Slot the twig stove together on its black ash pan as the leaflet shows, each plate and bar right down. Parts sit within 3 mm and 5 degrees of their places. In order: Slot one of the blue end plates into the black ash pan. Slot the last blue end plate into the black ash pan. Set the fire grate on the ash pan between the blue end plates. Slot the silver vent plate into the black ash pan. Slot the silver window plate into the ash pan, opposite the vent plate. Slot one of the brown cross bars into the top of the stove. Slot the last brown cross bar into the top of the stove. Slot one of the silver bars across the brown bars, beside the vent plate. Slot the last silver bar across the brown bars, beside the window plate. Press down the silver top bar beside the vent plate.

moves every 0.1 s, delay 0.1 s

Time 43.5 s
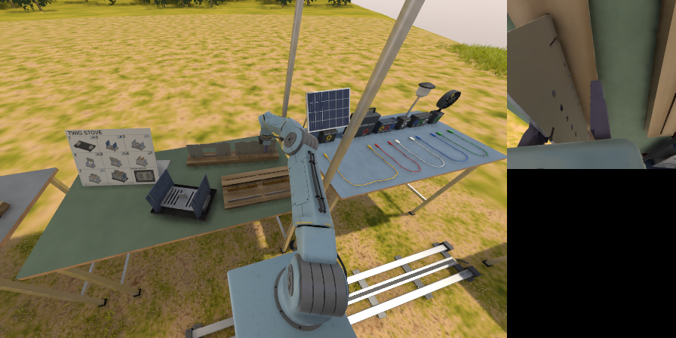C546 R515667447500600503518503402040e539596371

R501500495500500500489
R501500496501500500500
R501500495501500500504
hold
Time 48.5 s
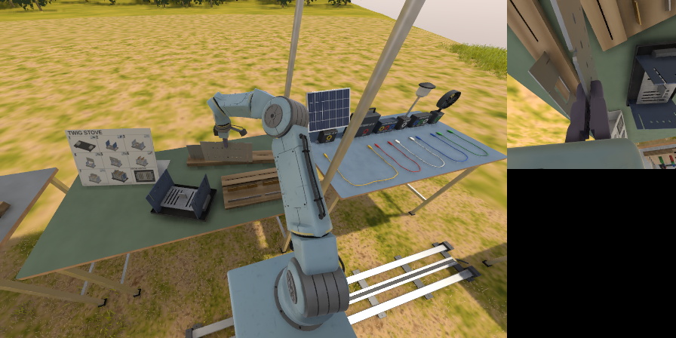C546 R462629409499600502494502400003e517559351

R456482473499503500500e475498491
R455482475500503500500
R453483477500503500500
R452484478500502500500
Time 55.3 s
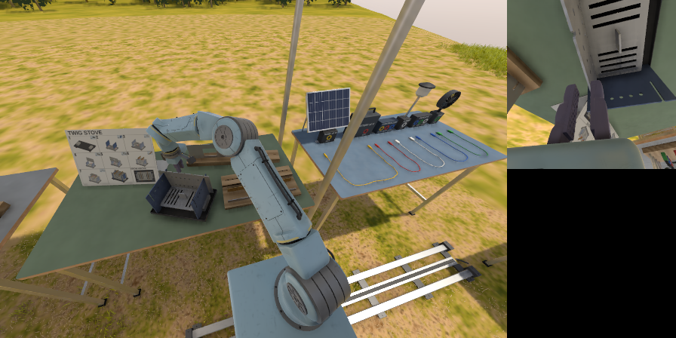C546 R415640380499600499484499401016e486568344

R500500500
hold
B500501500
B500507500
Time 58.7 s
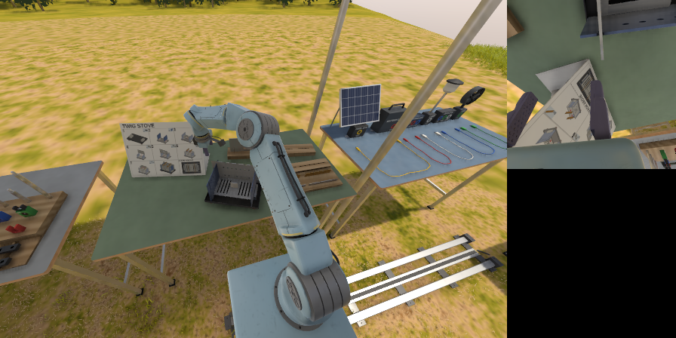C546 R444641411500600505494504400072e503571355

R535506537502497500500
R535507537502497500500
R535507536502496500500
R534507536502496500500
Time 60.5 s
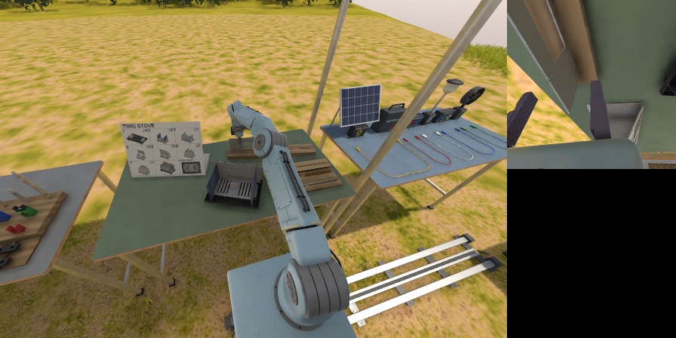C546 R478651446500599511505511401072e512593367

hold
R499511500498499500500
R499521499496499501500
R499530499496499501500
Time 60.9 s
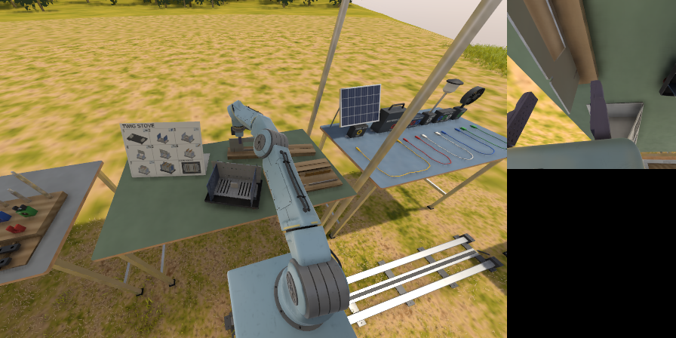C546 R478653447500600510506510401072e512595368

R500531499498500500500
R500530498
R499522499499500500494
R500512498
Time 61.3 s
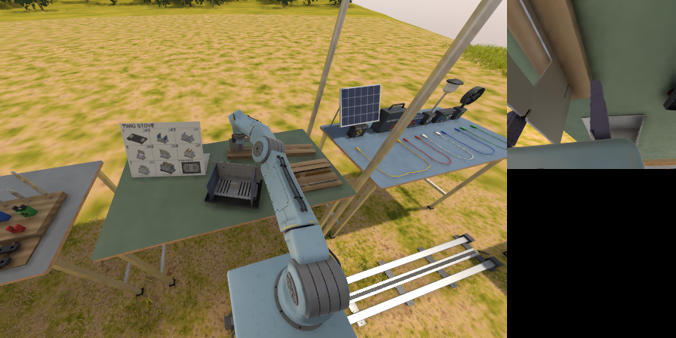C546 R477666446499600506506506400072e512603369

R500504497500500500487
R501499495
R501499495500500500491
R500499495499500500500
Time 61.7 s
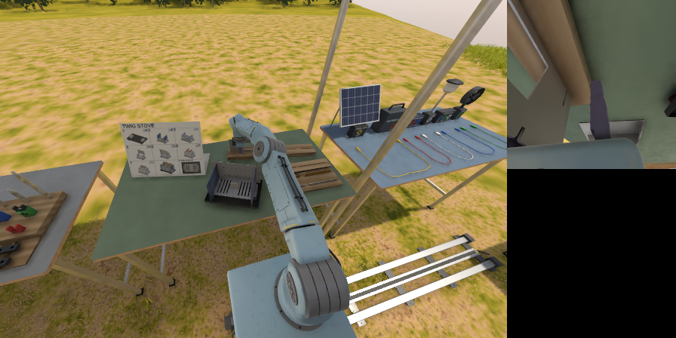C546 R477669444499600505507505400059e513601369

R500499495499500500491
R500499495
R500499494500500500491
R500499495
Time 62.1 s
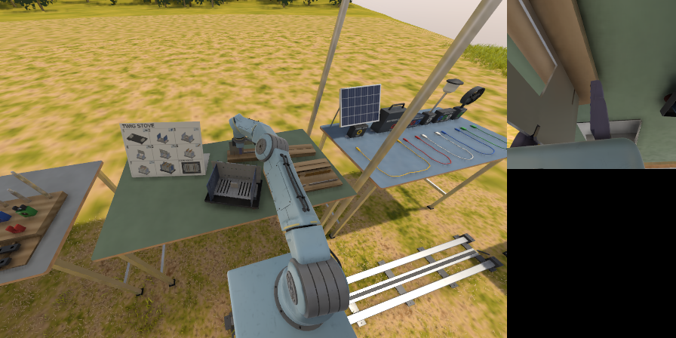C546 R478668443499600504507505400045e515599369

R500500495499500500491e507498500
R501500495e506498501
R501500494499500500491
R500499495
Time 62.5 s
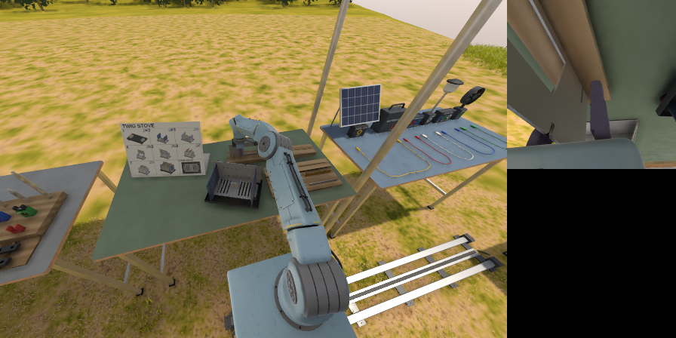C546 R478668441499600504507504400032e517597369

R500499495499500500506
hold
hold
hold
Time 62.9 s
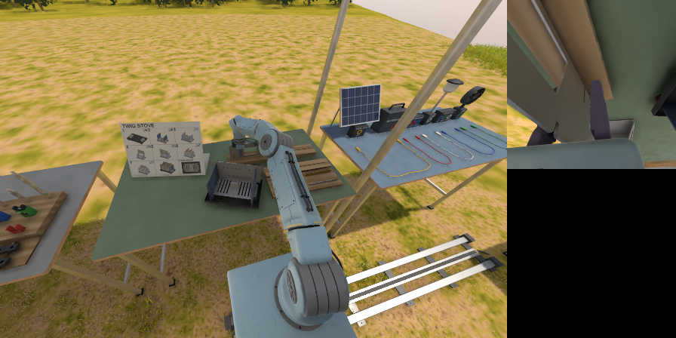C546 R478668439499600503507503400034e517595369

hold
hold
R507497503500499500500
R514493506500497500500
R519489509501496500500
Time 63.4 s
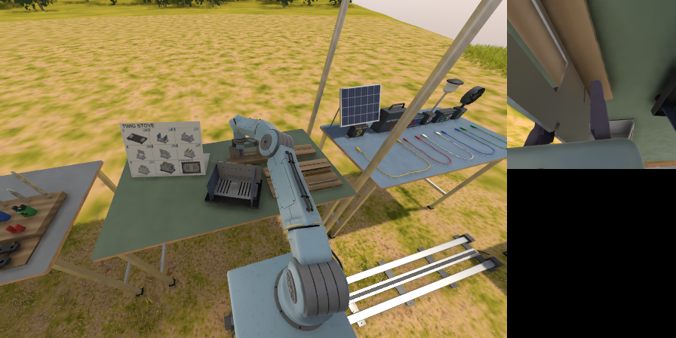C546 R480667440499600503508503400034e519595369

R521488510501496500500
R522487511500495500500
R521488511500495500490
R514492511
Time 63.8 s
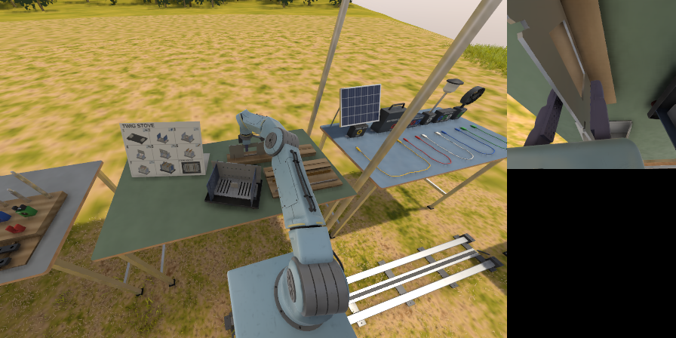C546 R488662444499600504514504401034e522594369

R507496510500498499500
R501499507
hold
hold
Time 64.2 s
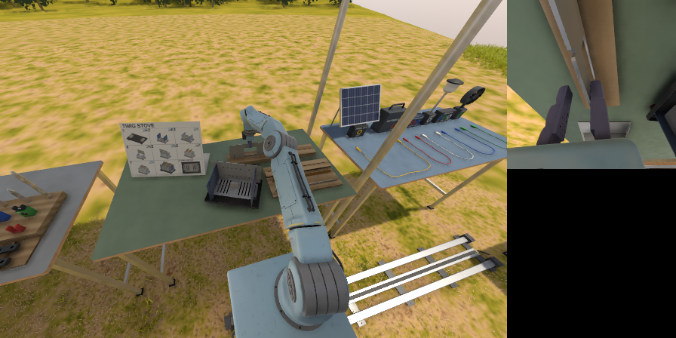C546 R492660448499600504518504402024e521598370

R501501500500500500476
hold
R500500500
hold
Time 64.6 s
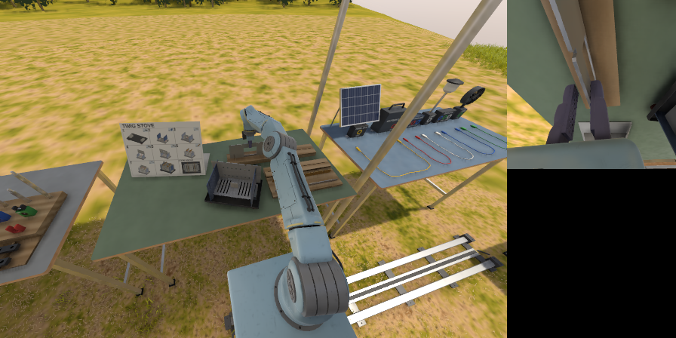C546 R492660448499600504518504402011e521598370

hold
hold
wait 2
R500494499
R500487499
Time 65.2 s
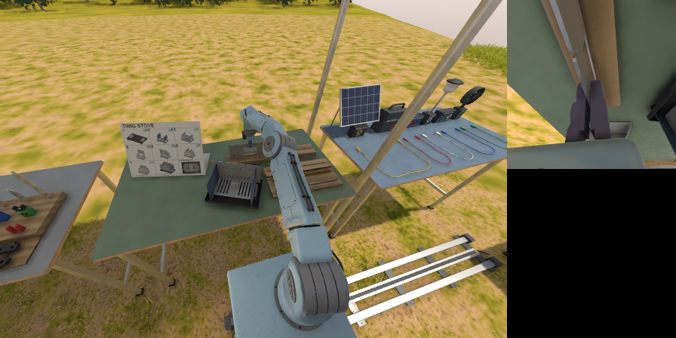C546 R492660448499600504518504402003e521598370

R500476499
R500468498
R500456498
R499450496500501500500
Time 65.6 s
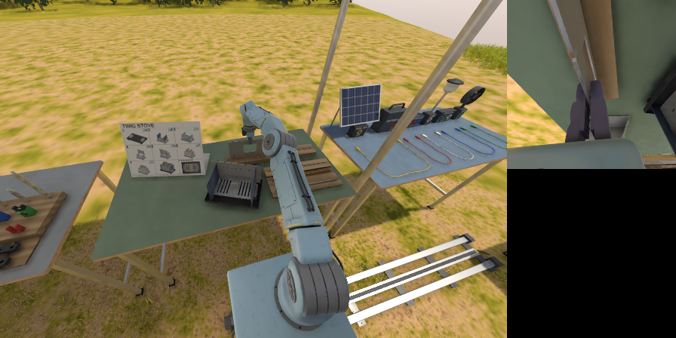C546 R492652447499600504518504402003e520594369

R497447491500502500500
R495449484500502500500
R494453475500503500500
R492461468500504500500e518450478
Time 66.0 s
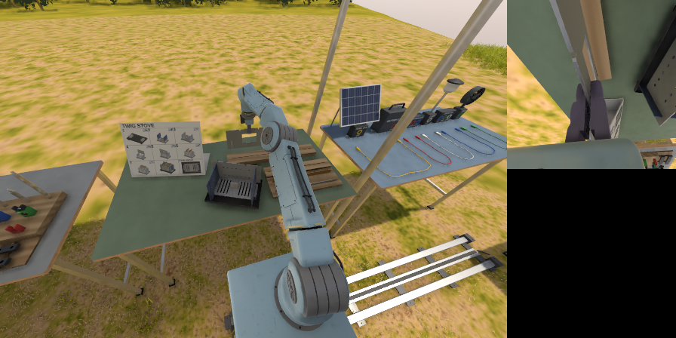C546 R490631444500600503516503401003e519583365

R489471462500505500500
R488480457500505501500
R486486451499505500500
R486489449499506500500
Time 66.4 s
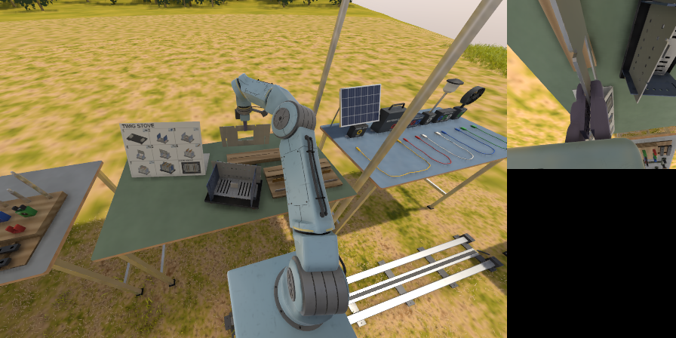C546 R486619428500600503509503400003e526562355

R485491447499507500500
R485491446499506500500
R485491447499506500500
R485491448499506500500
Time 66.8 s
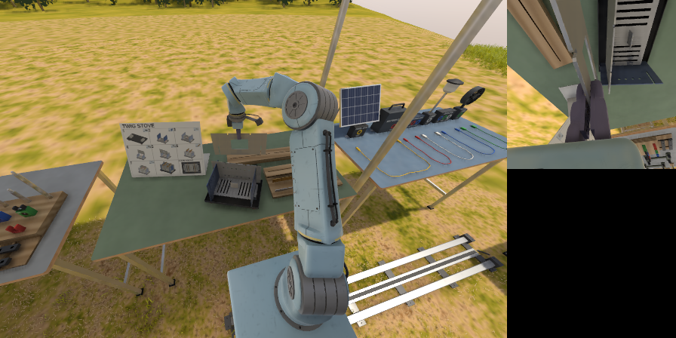C546 R480615405500600502499502400003e529546341

R485491448499506500500
R485493448499506500500
R486500452499506500500e498484475
R488508457499505500500e498489482
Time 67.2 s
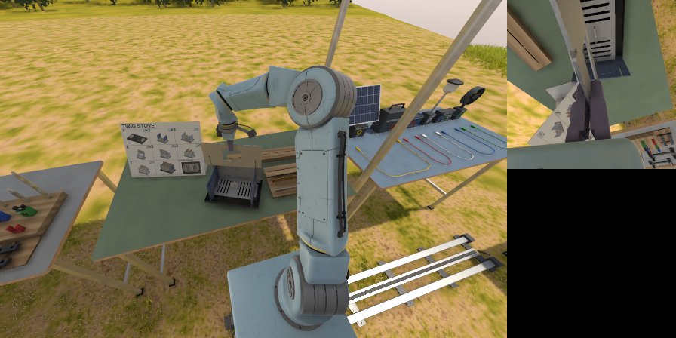C546 R472612379500600501489501401003e528534325

R491515468499504500500
R495517483
R498514494
R500505499500500500500
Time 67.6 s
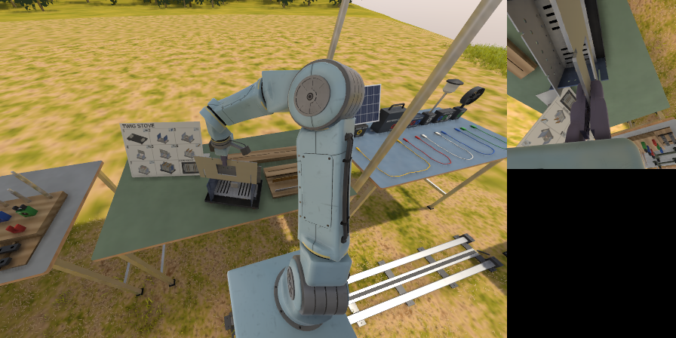C546 R469619368500600500484500401003e527533323

hold
hold
hold
hold
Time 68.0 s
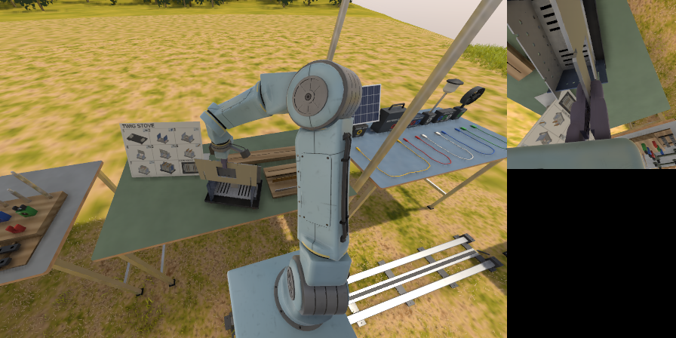C546 R469620367500600500484500401003e527533323

R502504499
R504511499
R504514499
R502516500
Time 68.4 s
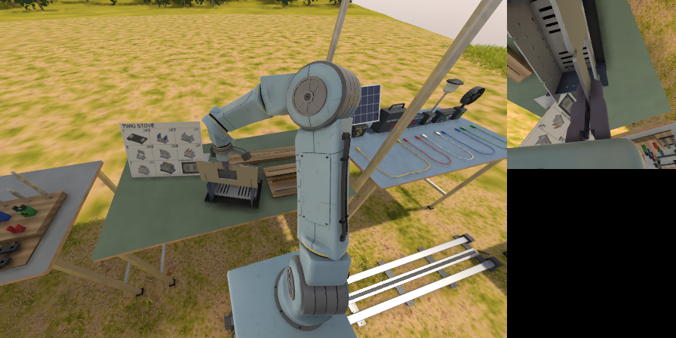C546 R470624367500600500484500401003e527533323

R500523500
R499531500
R499530500500499500500
R499523500
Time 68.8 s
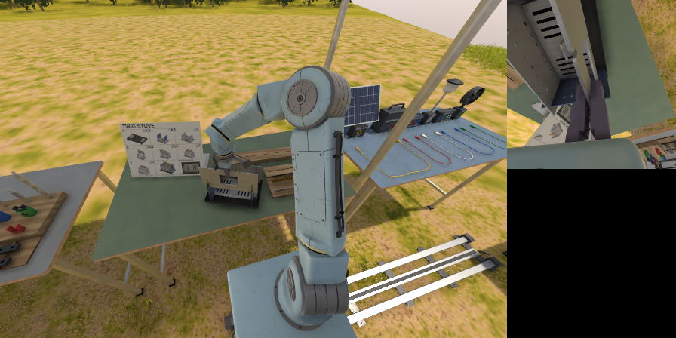C546 R470635367500600500484500401003e525537329

R500520500
R500521499
R500524499
R499529499
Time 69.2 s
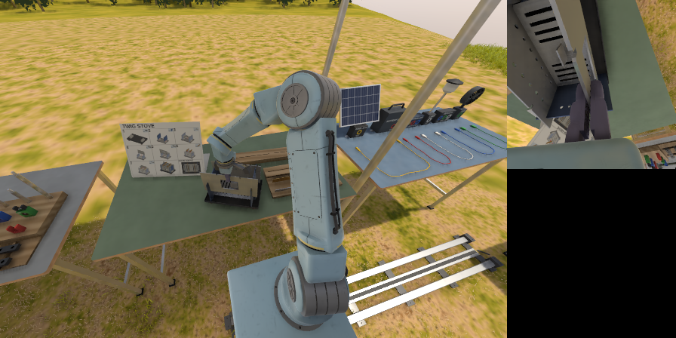C546 R470642367500600500484500401003e524539332

R500525500
R500519499
R500515499
R500513499
